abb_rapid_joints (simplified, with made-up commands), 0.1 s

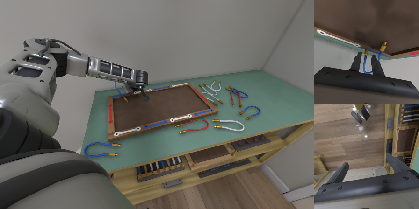R joints -3 134 6 132 -53 64 -109, 300 -290 1054, 0 0 -100, 56 83 0, 110. L joints 98 63 -123 96 -135 80 -63, 481 504 906, 24 68 -70, -94 33 0, 29. Torso joints 417. Base. Head 35 41. Camera 108 49 1298, 61 44 -66, 58 -81 0
T_ROB_R: MoveAbsJ [-2.5,134.4,6.0,132.0,-52.9,63.6,-109.2], v10, fine, tool0;
T_ROB_R: g_MoveTo 110.0;
T_ROB_L: MoveAbsJ [97.6,63.1,-123.2,95.6,-134.6,79.6,-62.7], v10, fine, tool0;
T_ROB_L: g_MoveTo 28.5;
Set_torso [417.5];
Set_base [0.0,0.0,0.0];
Set_head [35.5,41.4];

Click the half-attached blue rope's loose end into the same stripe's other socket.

T_ROB_L: MoveAbsJ [99.9,65.8,-120.7,96.7,-128.2,79.0,-67.1], v150, fine, tool0;
Set_base [-0.1,-0.2,0.0];
